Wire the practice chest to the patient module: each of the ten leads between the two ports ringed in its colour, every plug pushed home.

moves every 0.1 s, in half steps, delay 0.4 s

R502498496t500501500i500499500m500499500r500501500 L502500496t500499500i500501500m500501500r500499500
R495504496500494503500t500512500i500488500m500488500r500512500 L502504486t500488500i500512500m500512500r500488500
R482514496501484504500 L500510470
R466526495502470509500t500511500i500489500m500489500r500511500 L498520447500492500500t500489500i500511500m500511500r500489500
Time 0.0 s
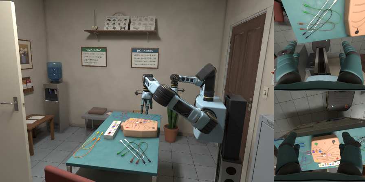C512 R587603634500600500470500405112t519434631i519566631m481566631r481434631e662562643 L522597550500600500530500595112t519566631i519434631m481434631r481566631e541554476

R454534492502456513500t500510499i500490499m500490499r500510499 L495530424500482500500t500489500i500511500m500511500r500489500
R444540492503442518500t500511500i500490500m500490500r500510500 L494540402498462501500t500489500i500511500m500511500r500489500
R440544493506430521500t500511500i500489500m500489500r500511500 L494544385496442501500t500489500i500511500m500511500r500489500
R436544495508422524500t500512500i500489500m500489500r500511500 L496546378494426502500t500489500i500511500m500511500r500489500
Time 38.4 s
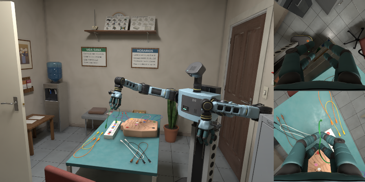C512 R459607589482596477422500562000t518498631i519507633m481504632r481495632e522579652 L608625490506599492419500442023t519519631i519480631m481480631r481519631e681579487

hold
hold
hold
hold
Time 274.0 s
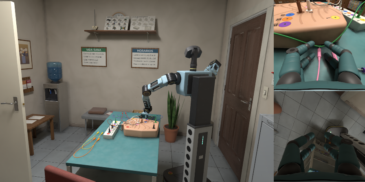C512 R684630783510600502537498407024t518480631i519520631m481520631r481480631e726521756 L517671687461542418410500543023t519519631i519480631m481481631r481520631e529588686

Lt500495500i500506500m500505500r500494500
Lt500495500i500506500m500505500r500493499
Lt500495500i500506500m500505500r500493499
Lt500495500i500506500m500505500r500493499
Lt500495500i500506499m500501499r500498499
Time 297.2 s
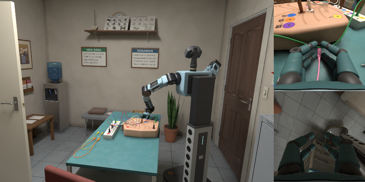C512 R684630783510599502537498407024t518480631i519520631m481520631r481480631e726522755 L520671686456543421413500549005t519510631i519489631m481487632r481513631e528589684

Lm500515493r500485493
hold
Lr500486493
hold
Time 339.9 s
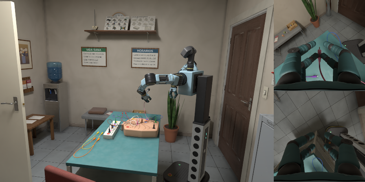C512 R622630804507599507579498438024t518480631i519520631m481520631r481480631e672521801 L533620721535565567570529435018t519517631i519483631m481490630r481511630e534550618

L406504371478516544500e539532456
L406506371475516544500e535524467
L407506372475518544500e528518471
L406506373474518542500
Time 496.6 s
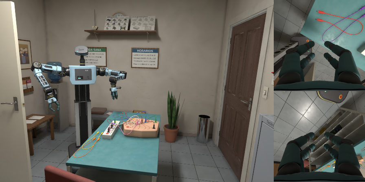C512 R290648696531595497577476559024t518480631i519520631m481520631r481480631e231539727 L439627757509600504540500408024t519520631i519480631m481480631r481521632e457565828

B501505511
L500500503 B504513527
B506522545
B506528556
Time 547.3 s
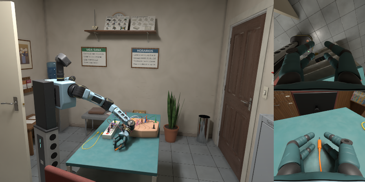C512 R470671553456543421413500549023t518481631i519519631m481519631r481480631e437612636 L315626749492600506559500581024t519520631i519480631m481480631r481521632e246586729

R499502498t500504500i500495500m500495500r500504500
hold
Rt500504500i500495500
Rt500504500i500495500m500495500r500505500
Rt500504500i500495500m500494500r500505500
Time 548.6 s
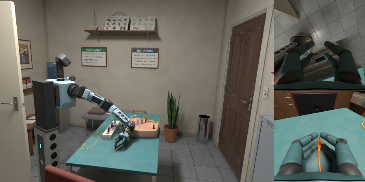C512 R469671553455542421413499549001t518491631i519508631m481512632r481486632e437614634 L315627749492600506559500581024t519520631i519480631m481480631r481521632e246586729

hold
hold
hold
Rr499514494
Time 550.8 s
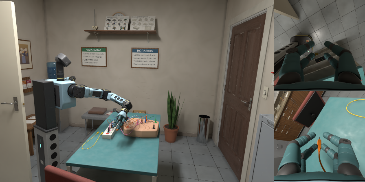C512 R467636568468561427459560569017t518483631i519517631m481511631r481488631e428593658 L315627749492599506559500581024t519520631i519480631m481480631r481521632e246586729

R508474604499554436500
R511486609501554442500
R511494609502550446500
R513500600504544455500
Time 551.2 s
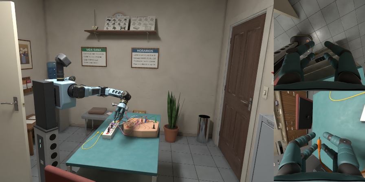C512 R467625581475570433508571570017t518483631i519517631m481511631r481488631e421587664 L315627749492599506559500581024t519520631i519480631m481480631r481521632e246586729

R510504590504538462500
R508504571504528472500
R506504555503520480500
R504504532503512490500
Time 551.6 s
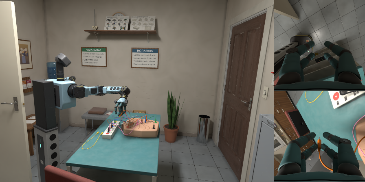C512 R469621600483578439554559560017t518483631i519517631m481511631r481488631e412587669 L315627749492600506559500581024t519520631i519480631m481480631r481521632e246586729

R501502514502506496500
hold
hold
R500500497
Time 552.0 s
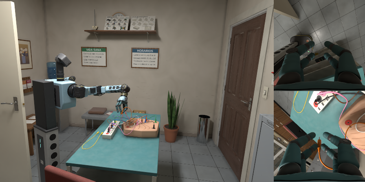C512 R471622614487582444575545548017t518483631i519517631m481511631r481488631e407588671 L315627749492600506559500581024t519520631i519480631m481480631r481521632e246586729

hold
Re504524495
Re508554487
Re512576479
Re516584471
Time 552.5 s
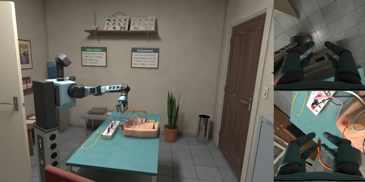C512 R471622616487582444577543546017t518483631i519517631m481511631r481488631e407588671 L315627749492600506559500581024t519520631i519480631m481480631r481521632e246586729

Re518582464
hold
Re508530484
hold
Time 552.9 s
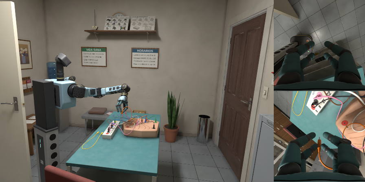C512 R471622616487582444577543546017t518483631i519517631m481511631r481488631e408595669 L315627749492600506559500581024t519520631i519480631m481480631r481521632e246586729

hold
hold
hold
B502502498
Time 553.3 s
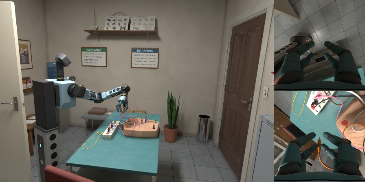C512 R471622616487582444577543546017t518483631i519517631m481511631r481488631e410606665 L315627749492600506559500581024t519520631i519480631m481480631r481521632e246586729

B506509494
B513518488
B520527482
B527535477
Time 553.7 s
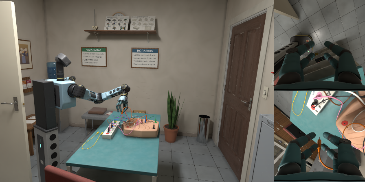C512 R471622616487582444577543546017t518483631i519517631m481511631r481488631e410606664 L315627749492600506559500581024t519520631i519480631m481480631r481521632e246586729

B532542472
B536547468
B538551465
B540553464
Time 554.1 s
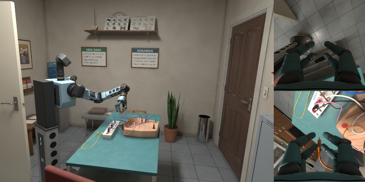C512 R468622620485582445579543543017t518483631i519517631m481511631r481488631e409606670 L317626759492599507562500579024t519520631i519480631m481480631r481521632e247586740

B542553464
B541553464
B539551465
B536547468
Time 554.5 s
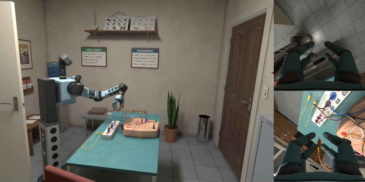C512 R459622632480582447583543535017t518483631i519517631m481511631r481488631e406606685 L323627784493600507569500572024t519520631i519480631m481480631r481521632e251586770

B532541472
B527535476
B521528481
B515520487
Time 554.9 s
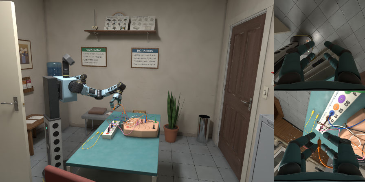C512 R451622645474582449586543526017t518483631i519517631m481511631r481488631e404606704 L332627812494600507576500565024t519520631i519480631m481480631r481521632e259586805

B508511493
hold
hold
hold
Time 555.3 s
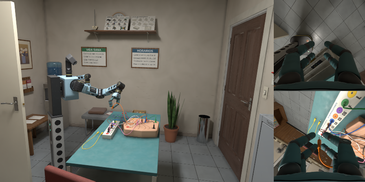C512 R447622654471582451588543521017t518483631i519517631m481511631r481488631e404606717 L339627828494600508580500559024t519520631i519480631m481480631r481521632e266586828

hold
hold
hold
hold
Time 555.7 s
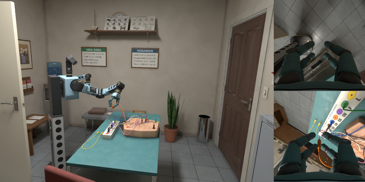C512 R447622654471582451588543520017t518483631i519517631m481511631r481488631e404606719 L340626829494600508581500559024t519520631i519480631m481480631r481521632e268586832

hold
R502518496500502497500
R505538496499506496500
R507558500498518484500
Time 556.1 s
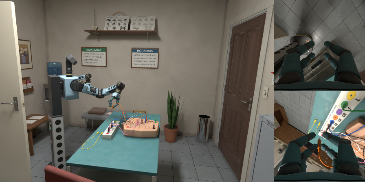C512 R447622655470582451588543520017t518483631i519517631m481511631r481488631e404606719 L340627829494600508581500559024t519520631i519480631m481480631r481521632e268586832

R509568498496532471500
R509576498495546459500
R508580497495554454500
R508578497495556454500
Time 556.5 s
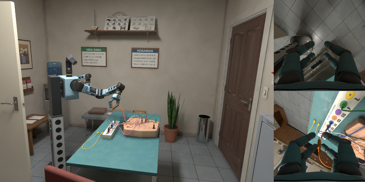C512 R447626654471582452589542518017t518483631i519517631m481511631r481488631e403607719 L340627829494600508581500559024t519520631i519480631m481480631r481521632e268586832

R508574497498552457500
R506572498499538468500
R503568498500526477500
R500556497
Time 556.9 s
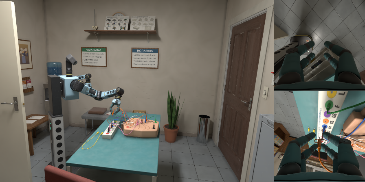C512 R449640654478587456598519490017t518483631i519517631m481511631r481488631e400612718 L340627829494600508581500559024t519520631i519480631m481480631r481521632e268586832

R500542497
R500522497
R499510498
R499502498500500500500
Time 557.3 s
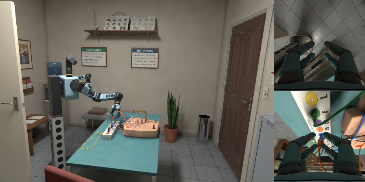C512 R451653654485590459595501467017t518483631i519517631m481511631r481488631e397616718 L340627829494600508581500559024t519520631i519480631m481480631r481521632e268586832

hold
hold
hold
hold
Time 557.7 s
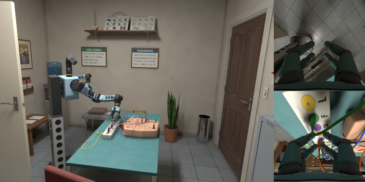C512 R451657654486590459594500467017t518483631i519517631m481511631r481488631e395618718 L340627829494600508581500559024t519520631i519480631m481480631r481521632e268586832

hold
R499500496
hold
hold
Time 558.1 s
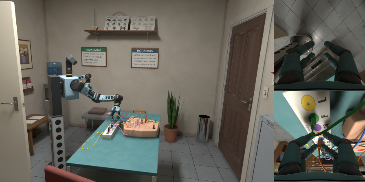C512 R451657654485590459594500466017t518483631i519517631m481511631r481488631e395618718 L340627829494600508581500559024t519520631i519480631m481480631r481521632e268586832

hold
hold
R500504500
R500508500501500502500
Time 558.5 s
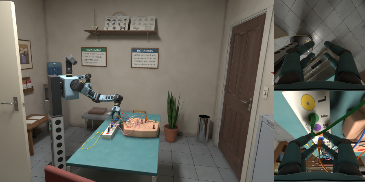C512 R451657654485590459594500466017t518483631i519517631m481511631r481488631e396618718 L340627829494600508581500559024t519520631i519480631m481480631r481521632e268586832

R500512500
R500512500
R500512500
R499508498
R499508498
R499506498
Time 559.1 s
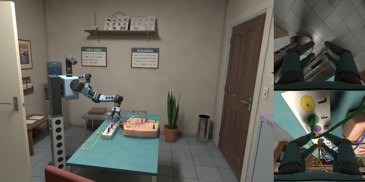C512 R451658654485590460594501466017t518483631i519517631m481511631r481488631e396619717 L340627829494600508581500559024t519520631i519480631m481480631r481521632e268586832

R499506498
hold
hold
R500504497
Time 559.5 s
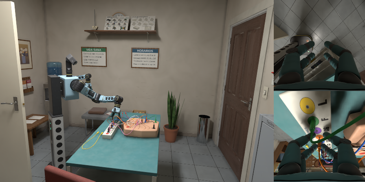C512 R451660654485590460594501466017t518483631i519517631m481511631r481488631e395619717 L340627829494600508581500559024t519520631i519480631m481480631r481521632e268586832

R500508497
R500510497
R500510497
R500512497
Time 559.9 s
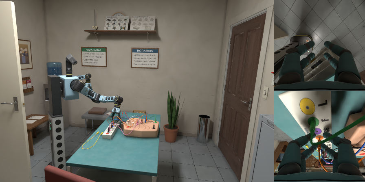C512 R451661654485590459594501466017t518483631i519517631m481511631r481488631e395619717 L340627829494600508581500559024t519520631i519480631m481480631r481521632e268586832

R499514496
hold
hold
hold
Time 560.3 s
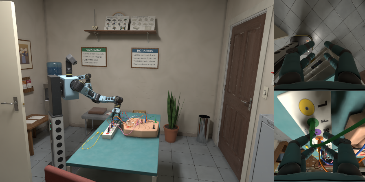C512 R451661654485590459594501466017t518483631i519517631m481511631r481489631e395620717 L339627829494600508581500559024t519520631i519480631m481480631r481521632e268586832

R500504497m500492497r500508497
R500502497m500499500r500501500
R500500497t500498500i500502500m500502500r500498500
R500498497t500496500i500504500m500504500r500496500
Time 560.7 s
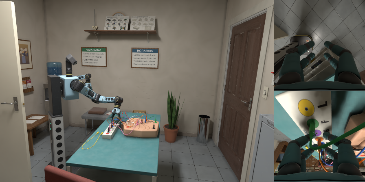C512 R451662654485590459594501466017t518483631i519517631m481511631r481489631e395620717 L339627829494600508581500559024t519520631i519480631m481480631r481521632e268586832

R499494496506500498500t500498500i500503500
R499488496512500496500
R498484494515500494500m500505500r500496500
R498484494517500492500m500505500r500496500
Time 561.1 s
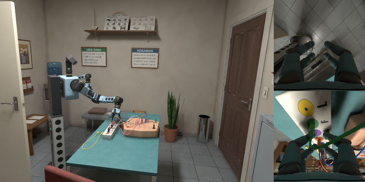C512 R451662654485590459594501466019t518482631i519517631m481513631r481487631e395620717 L340627829494600508581500559024t519520631i519480631m481480631r481521632e268586832

R498484494518500494500
R501484494518500494500
Rr500499500
R499496496r500499500
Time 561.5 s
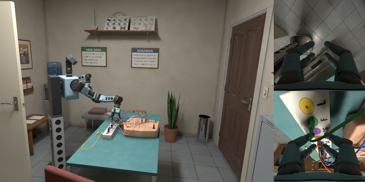C512 R451660654487593465594501467023t518481631i519520631m481517631r481483631e396619717 L340627829494600508581500559024t519520631i519480631m481480631r481521632e268586832

hold
hold
hold
Rt500503500i500497500m500493500r500508500
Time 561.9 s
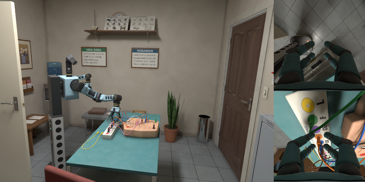C512 R451658653490596474594501467023t518481631i519520631m481520631r481481631e399617716 L340627829494600508581500559024t519520631i519480631m481480631r481521632e268586832

Rm500485497r500514498
Rm500485497r500515497
Rm500488497r500511497
Rm500492497r500510496
Rm500487495r500516494
Rm500483493r500517493
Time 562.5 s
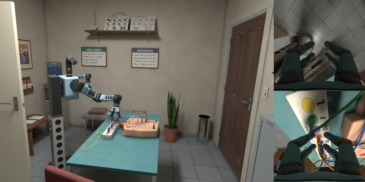C512 R451658653490596474594501467021t518482631i519519631m481517631r481483631e399617716 L340627829494600508581500559024t519520631i519480631m481480631r481521632e268586832

Rm500483491r500518491
Rm500481490r500519490
hold
hold
R497500500
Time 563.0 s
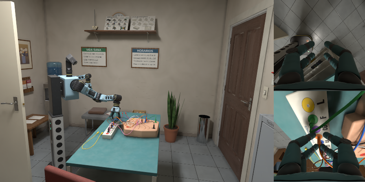C512 R451658653490596474594501467017t518484631i519517631m481508630r481492630e399617716 L340627829494600508581500559024t519520631i519480631m481480631r481521632e268586832

hold
R496506498
R498512497
R499518498
R500524497
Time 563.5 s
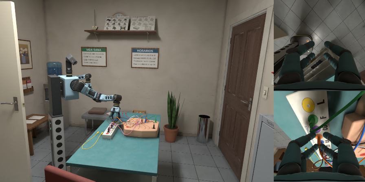C512 R451658654490596474594501467017t518484631i519517631m481508630r481492630e399617716 L340627829494600508581500559024t519520631i519480631m481480631r481521632e268586832

R502528496e500502500
R501530494m500492496r500510495
R502526496m500487494r500514493
Rm500483492r500517492
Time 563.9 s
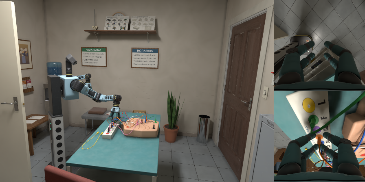C512 R451659654490596473594500466017t518484631i519517631m481508630r481492630e399617716 L339627829495600508581500559024t519520631i519480631m481480631r481521632e268586832

hold
Rm500484493r500517493
Rr500516493
hold
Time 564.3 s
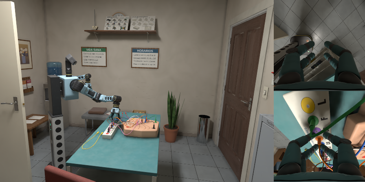C512 R451661653490596473594500466017t518484631i519517631m481508629r481491629e399617716 L339627829495600508581500559024t519520631i519480631m481480631r481521632e268586832

hold
R500520497
R500522497
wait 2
Rt500497500i500503500m500514502r500487502
Rm500516502r500484502
Rm500518502r500483503
R502506496m500510501r500490502
R500486503m500501500r500499500
R502466509t500501500i500501500r500503499
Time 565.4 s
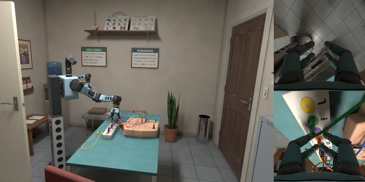C512 R451661653490596472594500466018t518483631i519517631m481509629r481491629e398617716 L339627829495600508581500559024t519520631i519480631m481480631r481521632e268586832

R504440515504498502500t500505499i500492498m500490498r500510497
R506418521508494507500t500510497i500484495m500484495r500517495
R500400530520482517500t500498500i500502500m500498500r500501500
R493392540533470528500r500496502e552414506
